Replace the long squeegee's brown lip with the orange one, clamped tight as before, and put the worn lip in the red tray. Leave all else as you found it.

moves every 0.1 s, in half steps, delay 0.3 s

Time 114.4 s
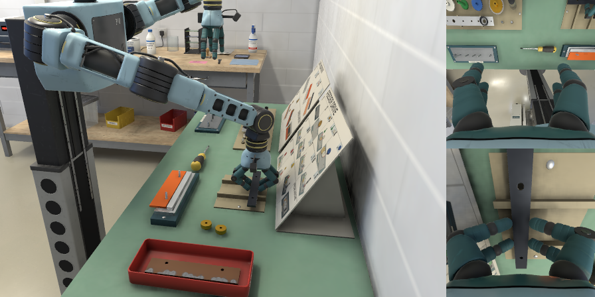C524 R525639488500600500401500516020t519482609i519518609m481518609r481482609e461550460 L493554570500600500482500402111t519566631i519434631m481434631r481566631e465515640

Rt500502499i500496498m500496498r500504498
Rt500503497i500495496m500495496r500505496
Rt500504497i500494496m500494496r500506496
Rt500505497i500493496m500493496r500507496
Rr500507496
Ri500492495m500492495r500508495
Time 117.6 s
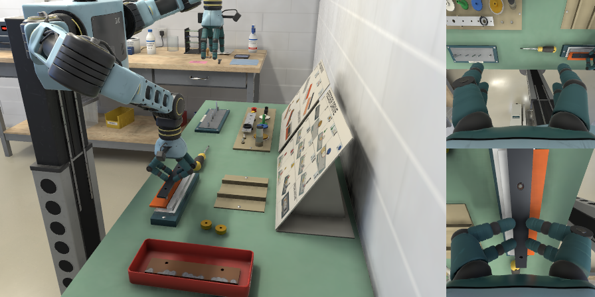C524 R467627480500600500402500517013t519486609i519515609m481515609r481486609e437534421 L493554570499600500482500402111t519566631i519434631m481434631r481566631e465514640

R498502502
R500506504
R498510504
R498510502
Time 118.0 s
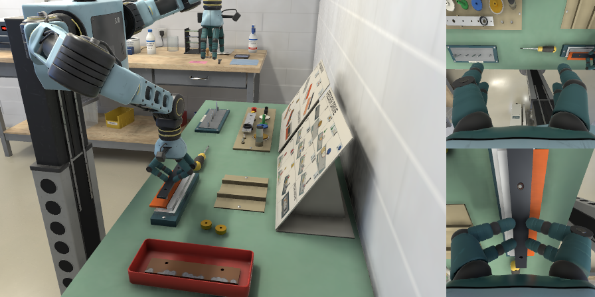C524 R466627480500600500402500517013t519486609i519515609m481515609r481486609e437534421 L493554570500600500482500402111t519566631i519434631m481434631r481566631e465514640

R498508500
R498504500
hold
hold
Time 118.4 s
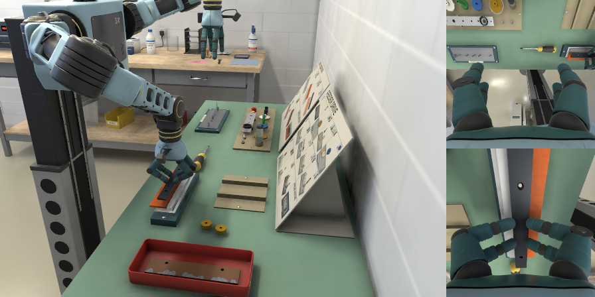C524 R467629481500600500402500517013t519486609i519515609m481515609r481486609e438535421 L493554570500600500482500402111t519566631i519434631m481434631r481566631e465514640

R498508500
R498518500
R498522500
R498520500
hold
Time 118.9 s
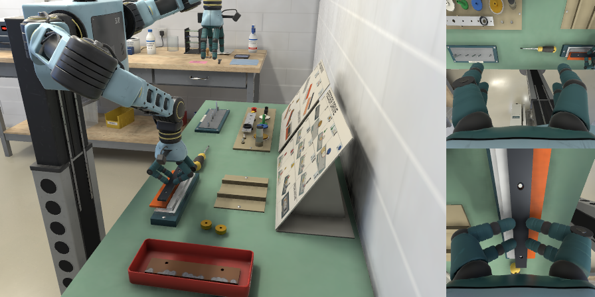C524 R467629481500600500402500517013t519486609i519515609m481515609r481486609e438535421 L493554570500600500482500402111t519566631i519434631m481434631r481566631e465514640

Rt500505497i500493495m500493495r500507496
Rt500502499i500497499m500497499r500502499
R498498500t500499500i500501500m500501500r500499500
Rt500496500i500504500m500504500r500497500
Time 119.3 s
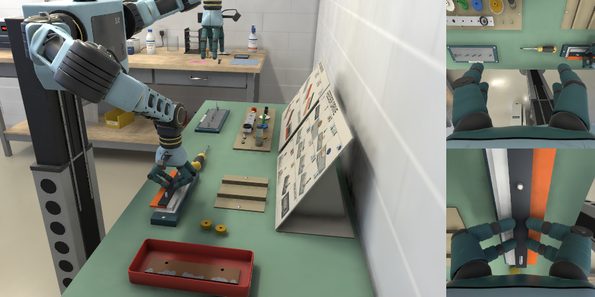C524 R467633481500600500402500517013t519486609i519515609m481515609r481486609e439537422 L493554570500600500482500402111t519566631i519434631m481434631r481566631e465514640

Rt500494500i500506500m500506500r500494500
R498498500t500493500i500507500m500507500r500493500
hold
R498498500
Ri500501500m500501500
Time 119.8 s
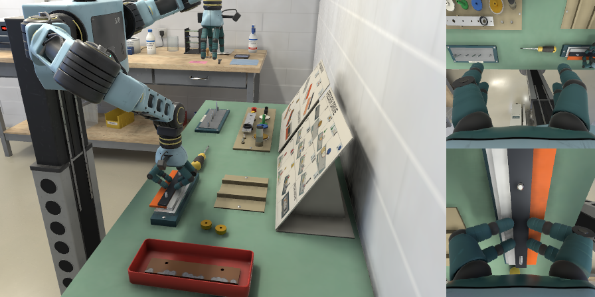C524 R467633481500600500402500517019t519483609i519518609m481518609r481483609e439537422 L493554570500600500482500402111t519566631i519434631m481434631r481566631e465514640

R498484500t500497500i500503500m500503500r500497500
R498456500
R505438488500484500500
R514434469498454500500e477458480
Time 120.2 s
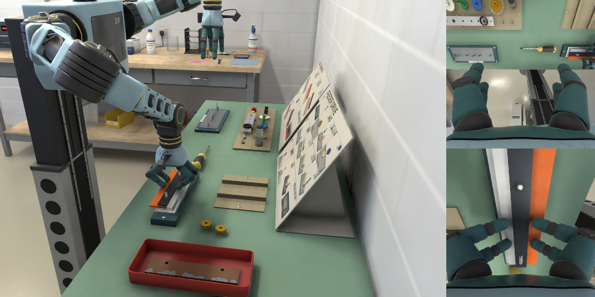C524 R467633481500600500402500517028t519478609i519522609m481522609r481478609e439537422 L493554570500600500482500402111t519566631i519434631m481434631r481566631e465514640

R528450446498420500500
R540470427500392500500e462482477
R549488411500374502500e458496475
R551496402500366500500e463500481
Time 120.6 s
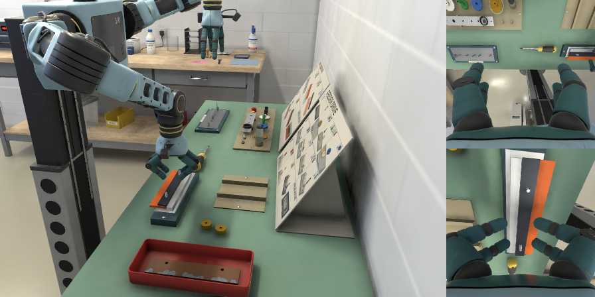C524 R468623478500600500400500502033t519475609i519525609m481525609r481476609e436532419 L493554570500600500482500402111t519566631i519434631m481434631r481566631e465514640

R554502398498364500500e477496488
R556506396498366498500e486498493
R549524409498386500500e502506500
R535550436500418500500
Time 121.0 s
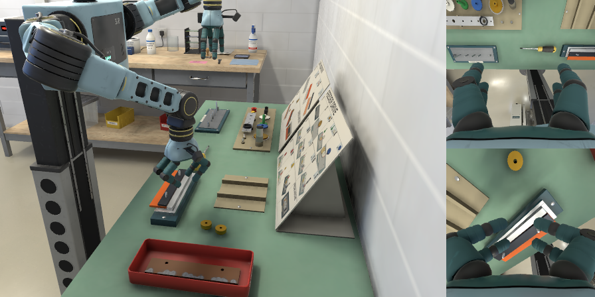C524 R477621463500600500424500435033t519475609i519525609m481525609r481476609e429530415 L493554570500600500482500402111t519566631i519434631m481434631r481566631e465514640

R519570463500452500500e521536512
R507578484e519542511
R500564496498492498500
hold
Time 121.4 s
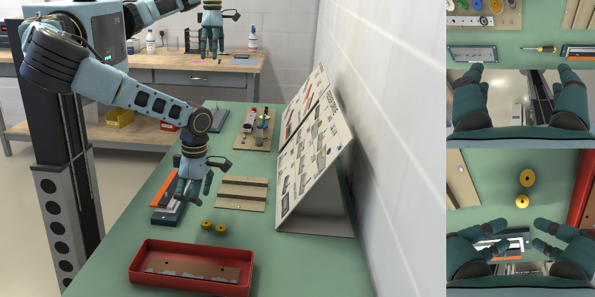C524 R485626448499600500476500403033t519475609i519525609m481525609r481476609e428531415 L493554570500600500482500402111t519566631i519434631m481434631r481566631e465514640

hold
hold
R498500502
hold
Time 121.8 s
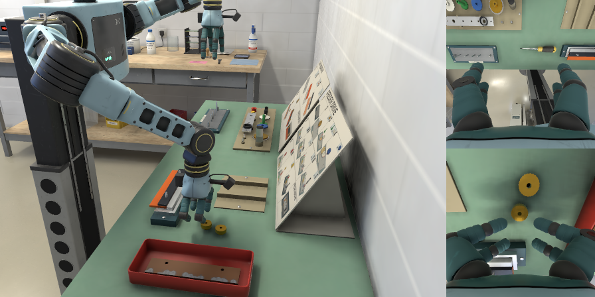C524 R486636447499600500482500402033t519475609i519525609m481525609r481476609e431537417 L493554570500600500482500402111t519566631i519434631m481434631r481566631e465515640

R498502502i500499500
R500516502
R502530502
R502540500500498498500
R500538500
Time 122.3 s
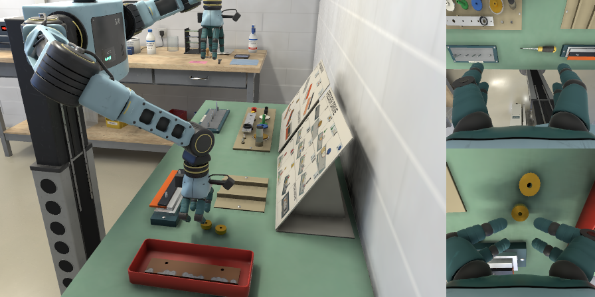C524 R486636447500600500482500402033t519475609i519525609m481525609r481476609e431537417 L493554570500600500482500402111t519566631i519434631m481434631r481566631e465515640

R498526500
Rt500505500i500495500m500494500r500505500
R498500502m500490500
Rt500505500i500495500m500495500r500505500
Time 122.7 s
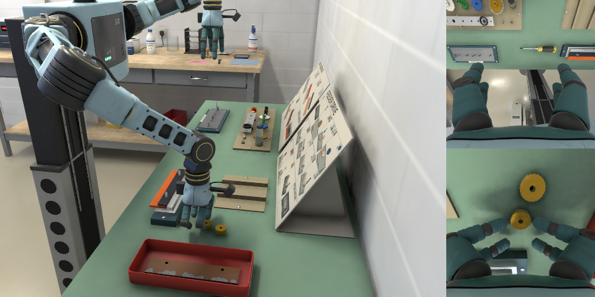C524 R486642447500600500482500402033t519475609i519524609m481525609r481476609e433540418 L493554570500600500482500402111t519566631i519434631m481434631r481566631e465515640

R498496502t500505500i500495500m500495500r500505500
Rt500501500i500499500m500499500r500503500
Rt500502498i500497497m500497498r500502498
Rt500503497i500494496m500495497r500503497
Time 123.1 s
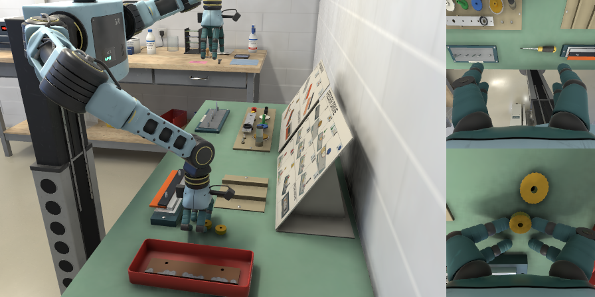C524 R486643447500600500482500402025t519479609i519520610m481518609r481480609e433540419 L493554570500600500482500402111t519566631i519434631m481434631r481566631e465515640

hold
Rt500504498i500494497m500496498r500503498
Ri500494497
hold
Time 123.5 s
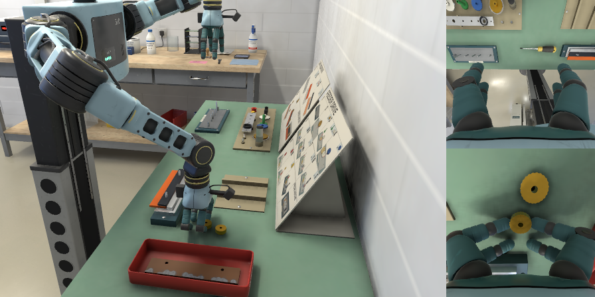C524 R486643447501600500482500402023t519480609i519520609m481516608r481483608e433540419 L493554570500600500482500402111t519566631i519434631m481434631r481566631e465515640

R498498502r500501500
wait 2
R498470502
R498440502500500502500
R498412502500496502500
R493402508500486502500
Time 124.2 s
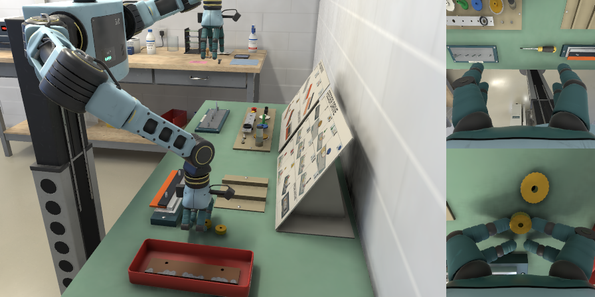C524 R486643447500600500482500402022t519481609i519519609m481512606r481486606e433540419 L493554570500600500482500402111t519566631i519434631m481434631r481566631e465515640

R486408521500456500500
R481420537500422500500e487466491
R476448548500392500500
R476472558500374502500
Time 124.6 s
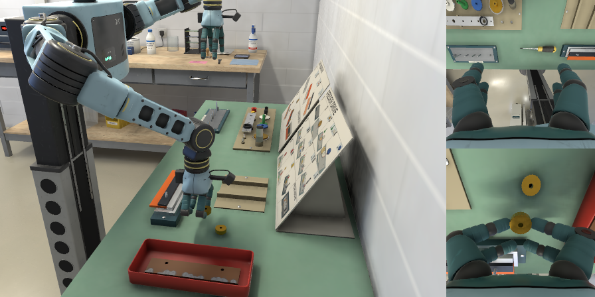C524 R486631448500600500485500401022t519481608i519519609m481512606r481486606e429535416 L493554570500600500482500402111t519566631i519434631m481434631r481566631e465515640

R477490563500368502500
R481496567500366502500
R483498571502364500500e537494519
R485498573502364500500e542490525 Le500496500
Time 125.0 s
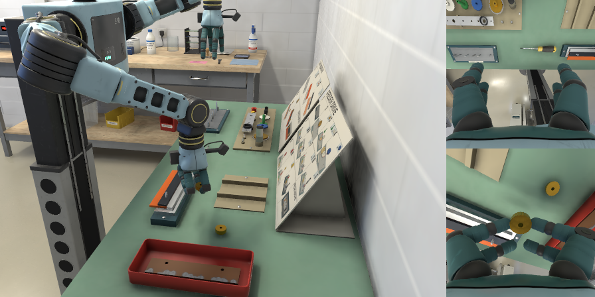C524 R483621455500600500539500408022t519481609i519519609m481512606r481486606e427531415 L493554570500600500482500402111t519566631i519434631m481434631r481566631e465514640

R488498577502364500500
R488498581500364500500
R488498585500364500500
R488500587500366500500
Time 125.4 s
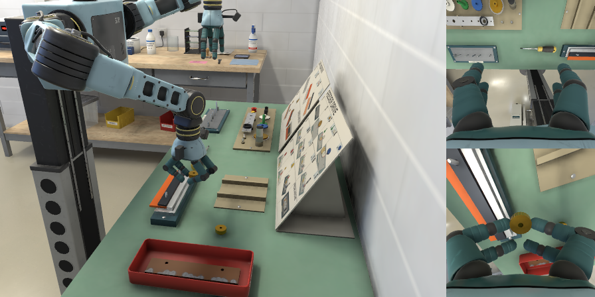C524 R480620467500600500593500464022t519481609i519519609m481512606r481486606e433530418 L493554570500600500482500402111t519566631i519434631m481434631r481566631e465514640

R486506583502378500500e555498548
R487512573502396500500
R490524549502430500500
R492534525
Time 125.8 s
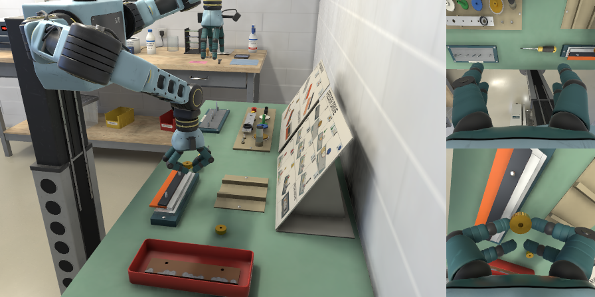C524 R478620481500600499590500543022t519481608i519519609m481512606r481486606e442529424 L493554570500600500482500402111t519566631i519434631m481434631r481566631e465514640

R495528510500488500500
hold
R498504500
hold
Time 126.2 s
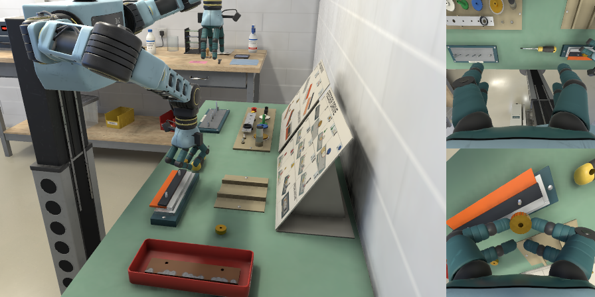C524 R476624491500600500560500580022t519481608i519519609m481512606r481486606e449530431 L493554570500600500482500402111t519566631i519434631m481434631r481566631e465514640

hold
hold
R488502505
R479504508
R477506510
